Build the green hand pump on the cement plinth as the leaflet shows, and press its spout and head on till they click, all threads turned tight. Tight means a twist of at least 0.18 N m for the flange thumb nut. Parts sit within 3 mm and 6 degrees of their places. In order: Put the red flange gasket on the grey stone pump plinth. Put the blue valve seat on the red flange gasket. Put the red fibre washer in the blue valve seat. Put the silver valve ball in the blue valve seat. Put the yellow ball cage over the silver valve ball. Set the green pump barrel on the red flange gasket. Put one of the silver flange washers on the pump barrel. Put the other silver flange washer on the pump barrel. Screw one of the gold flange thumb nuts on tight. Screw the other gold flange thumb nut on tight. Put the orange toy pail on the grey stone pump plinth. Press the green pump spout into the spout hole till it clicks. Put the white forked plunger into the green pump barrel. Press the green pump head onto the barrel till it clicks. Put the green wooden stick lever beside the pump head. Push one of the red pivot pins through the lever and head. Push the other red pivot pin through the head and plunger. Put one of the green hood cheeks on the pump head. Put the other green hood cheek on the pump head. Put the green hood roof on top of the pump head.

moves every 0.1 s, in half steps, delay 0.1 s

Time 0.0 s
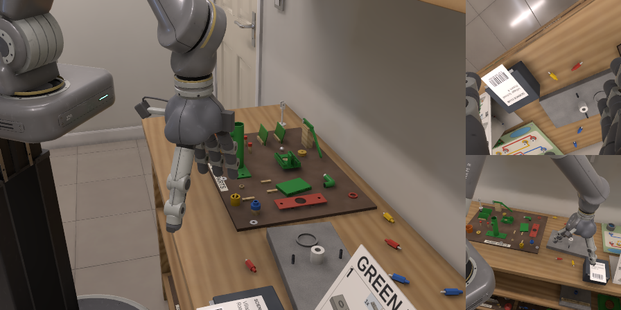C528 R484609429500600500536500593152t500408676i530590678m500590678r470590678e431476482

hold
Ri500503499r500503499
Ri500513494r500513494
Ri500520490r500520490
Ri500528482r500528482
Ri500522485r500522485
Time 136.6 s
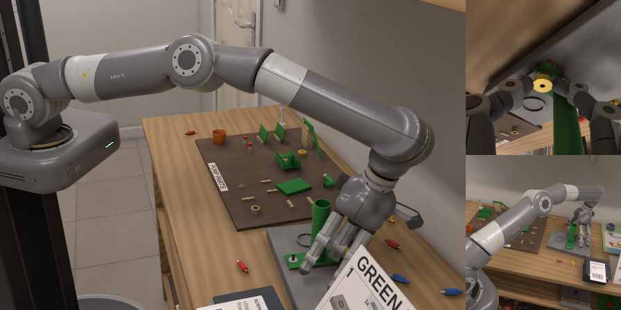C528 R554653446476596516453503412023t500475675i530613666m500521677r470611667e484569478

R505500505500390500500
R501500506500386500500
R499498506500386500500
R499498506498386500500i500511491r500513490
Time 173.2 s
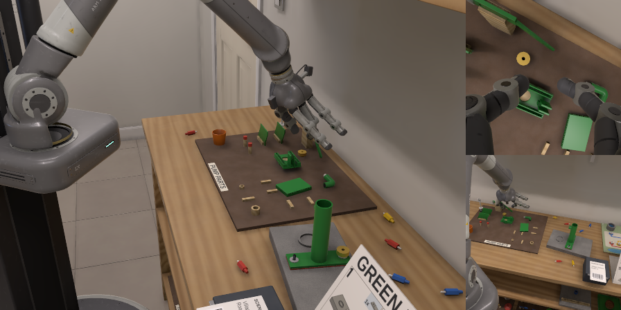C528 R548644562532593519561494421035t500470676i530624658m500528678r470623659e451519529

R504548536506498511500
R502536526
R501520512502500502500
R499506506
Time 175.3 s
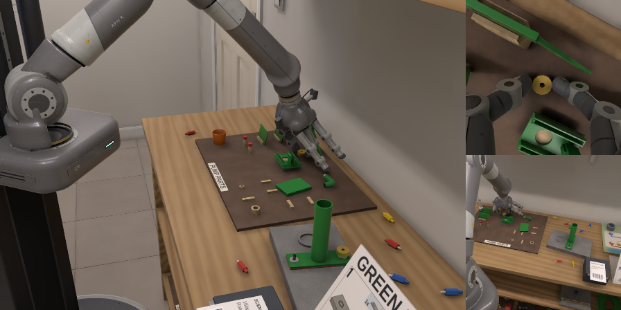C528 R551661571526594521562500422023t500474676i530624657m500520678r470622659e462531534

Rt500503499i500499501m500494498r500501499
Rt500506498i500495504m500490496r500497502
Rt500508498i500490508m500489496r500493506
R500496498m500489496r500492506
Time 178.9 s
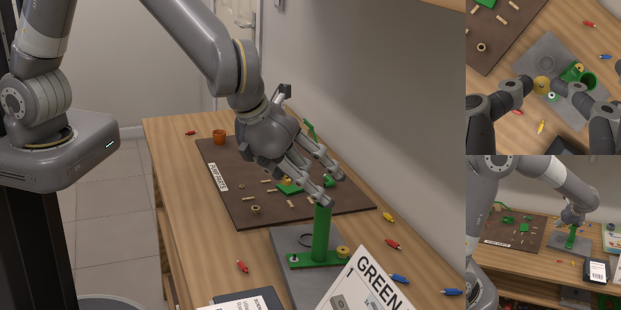C528 R526620449535588532578492437020t500475675i530595676m500519678r470603673e435508478

R511584436493486516500
R513590464495486515500
R514586489495486513500
R513576503496486511500
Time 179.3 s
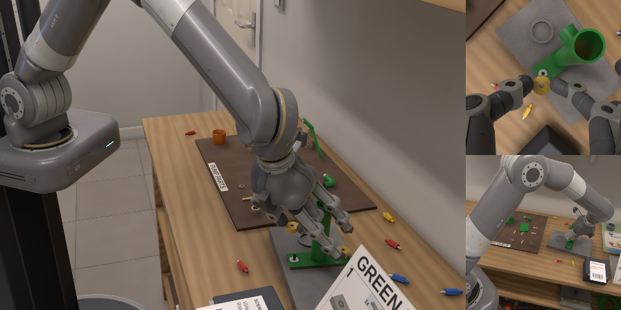C528 R528639440520593532585500447020t500475675i530595676m500519678r470603673e450521469

R511558512497490507500
R509542512497494503500
R504524509498496502500
hold
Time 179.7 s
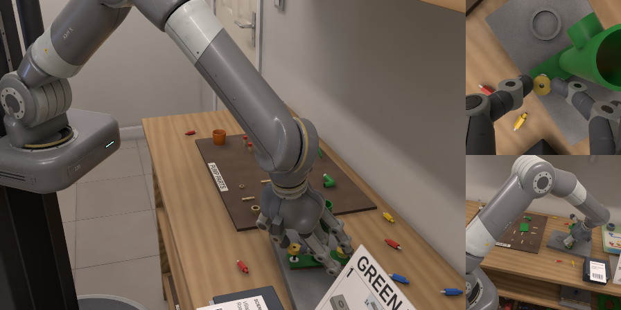C528 R530649442514594532588503452020t500475675i530595676m500519678r470603673e456527468

hold
hold
R500500500
hold
R500504502500502498500
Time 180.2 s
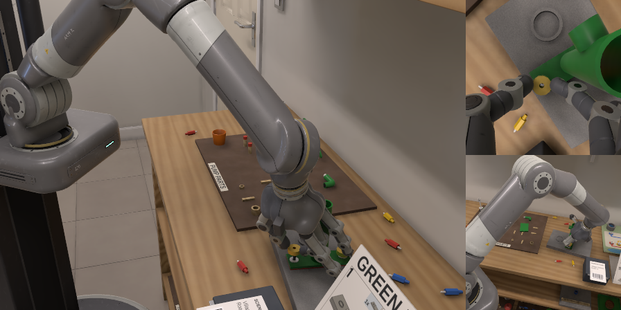C528 R530649442514594532588503452020t500475675i530595676m500519678r470603673e456527468

R502506502
R502508502
R500508500
hold
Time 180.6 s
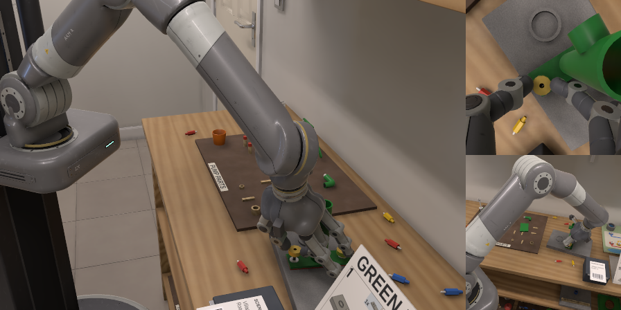C528 R530651442515594532587503451020t500475675i530595676m500519678r470603673e456528468

hold
R500500500
hold
R500502500t500510497i500501499m500485495
Rt500513496m500481493
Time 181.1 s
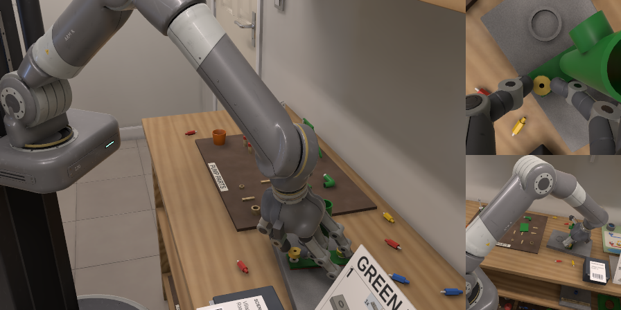C528 R530651442515594532587503451020t500475675i530595676m500519678r470603673e456528468

R500504500500498502500i500500499
R500506502498496502500r500505497
R500506500498514502500t500514495i500499501
R496504501500560500500
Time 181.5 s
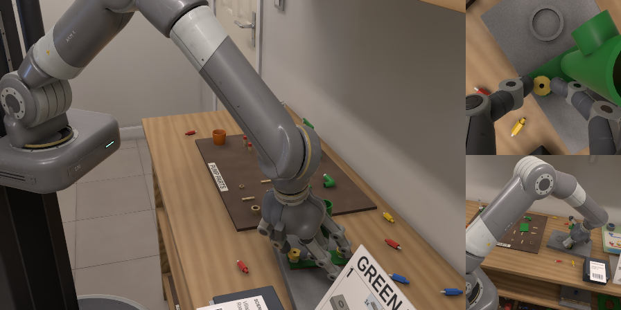C528 R530652442514594531586504449019t500476675i530595676m500518678r470605672e457528468

R492506502500598500500t500508498m500488496r500501499
R493506504500610500500t500501500i500500499m500498500r500497502
R495506503500588500500t500499500i500500499m500501500
R498504500500510500500t500497500m500502500
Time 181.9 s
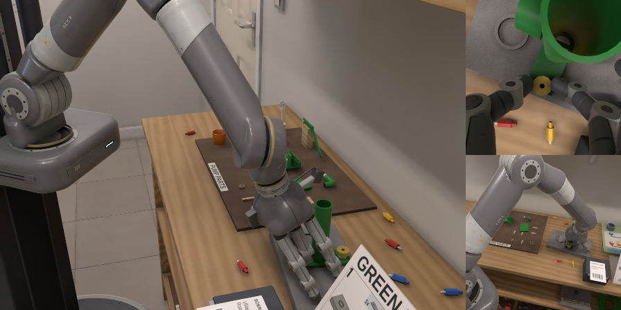C528 R530652443532594515532504405022t500475676i530594676m500520678r470605672e453520479

R502504498498432500500t500501500i500529482m500497499r500512491
R505504495500396500500t500506498i500527484m500488496r500518486
R505500497500400500500t500512497i500515492m500481494r500513490
R502500500500474502500t500514496i500494504m500479492r500504497
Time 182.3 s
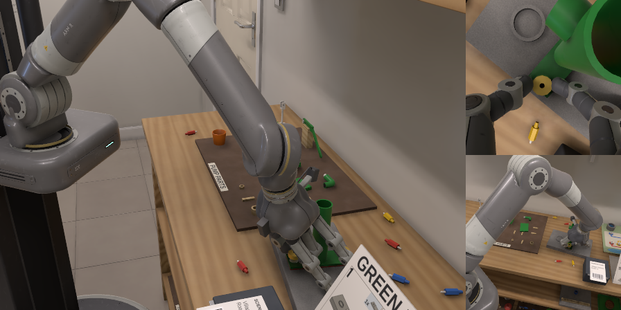C528 R530653442517594530582503442020t500476675i530619662m500518678r470615665e456527468

R497500503500562502500t500510497i500493505m500484494r500499501
R493498506500602500500t500504499i500500499m500495498
R493500506500604498500t500499500i500507495m500502500r500501499
R497500503500544500500t500497500m500502500
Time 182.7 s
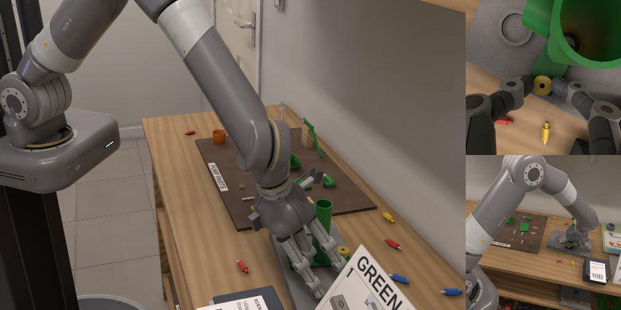C528 R530653442530594516535504407020t500476675i530614665m500520678r470613667e453521477

R502500500500460500500t500497500m500502500
R505502495500408500500t500504499i500506496m500492497r500512490e516536450
R505500495500390500500t500509498i500498501m500484495r500510492
R504498499500438500500t500515496i500492506m500478492r500505496
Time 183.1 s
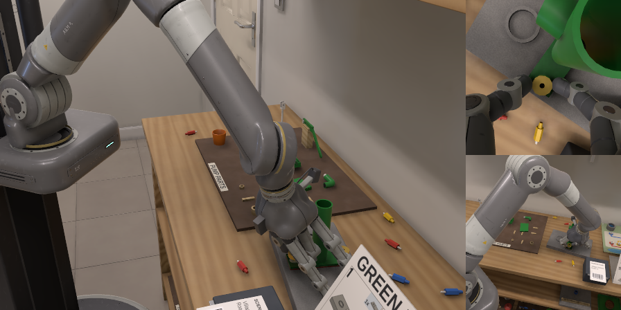C528 R530653442518594528578503438021t500475675i530621660m500520677r470616665e455527469

R498500500500532500500i500492506r500497502
R493500504500592500500t500507498i500500501m500491497r500499501
R493500506500606500500t500500499i500506495m500502501r500503498
R497500503500574500500t500498500m500502500
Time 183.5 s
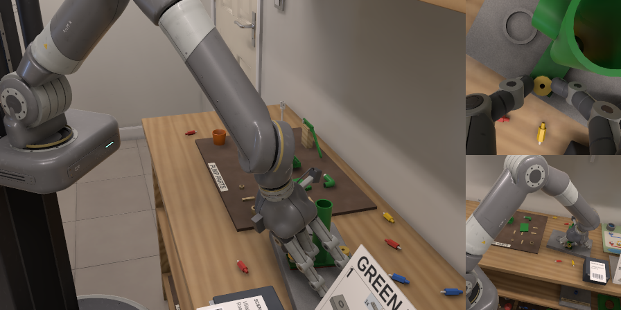C528 R530653443529594518542504409020t500476676i530617664m500519678r470613667e453522476

R498500500500494500500t500497500m500502500
R503500495500424500500t500502500i500506495m500495499r500510491
R507502492500394500500t500508498i500500501m500486496r500507494
R505500497502410500500t500513496i500495504m500480493r500502498
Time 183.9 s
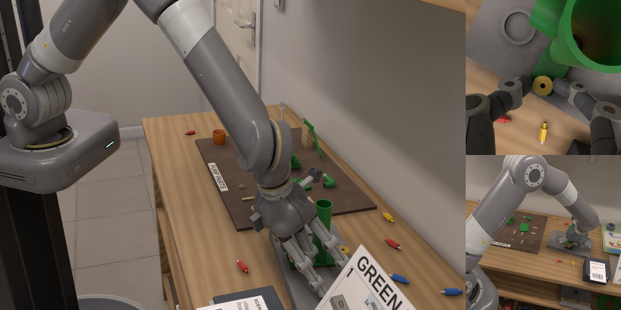C528 R530653442521594527573503431021t500475676i530623659m500519678r470618663e455525470

R500500500502492500500t500514495m500481492r500496503e506504499
R495500503500574500500t500509497i500496503m500487495r500497503
R493498506498606500500t500502499i500505496m500497499r500502498
R495500505500598500500t500498500i500507495m500501500r500506496
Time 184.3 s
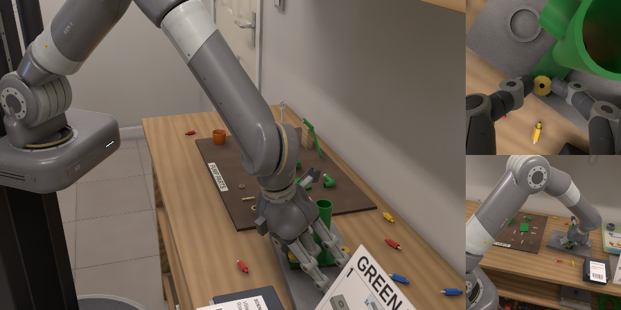C528 R530653442528594520548504413020t500476675i530613667m500519678r470613666e454522475

R498500502500526500500t500496500m500502500
R502500498500444500500t500499500i500509492m500499500r500507494
R505502493500402500500t500505499i500505495m500490497
R505500495500392500500t500511497i500499500m500482494r500501499
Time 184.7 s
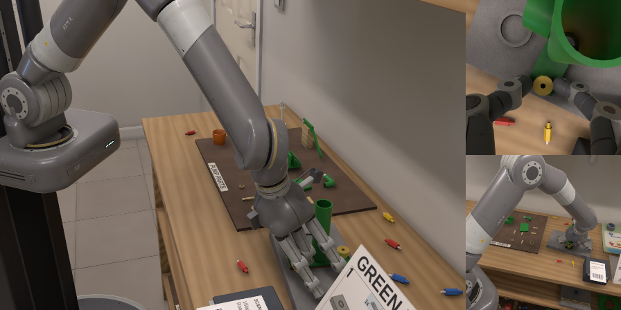C528 R530653442523594525566504425023t500474675i530622659m500520678r470619662e454524472

R502500500500456500500t500514496i500492506m500479492r500497503
R498500502502548500500t500512496i500493505m500482493r500496503
R493498506500598500500t500505499i500500501m500493498r500499500
R495500507500608500500t500499500i500506496m500502500r500503498
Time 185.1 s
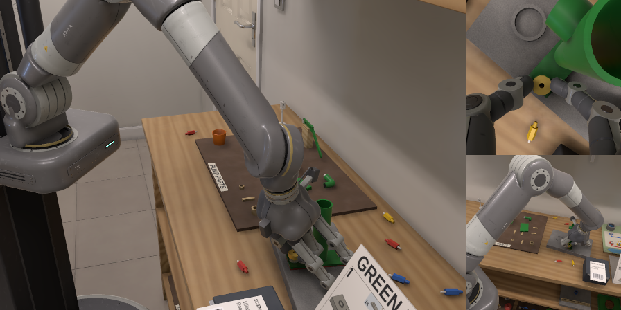C528 R530653442526594522556504417019t500476675i530616664m500519678r470614665e454523473

R497500505500560500500t500497500m500503500r500502499
R500500500500474500500t500497500r500500501
R505502495500414500500t500503499i500503497m500493498r500506495e515532454
R507502492500392500500t500508498i500499500m500486496r500504497
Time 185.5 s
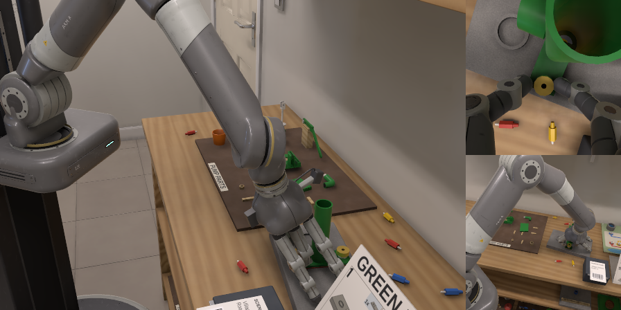C528 R530653442525594523560504420024t500474675i530622660m500521678r470617664e454523473

R503500497500424500500t500513496i500495504m500480493r500499500
R498500500502512500500t500513496i500493506m500480493r500493505
R495498503500584500500t500508498i500499501m500489496r500496503
R493498506500606500500t500501500i500505496m500499500r500503498
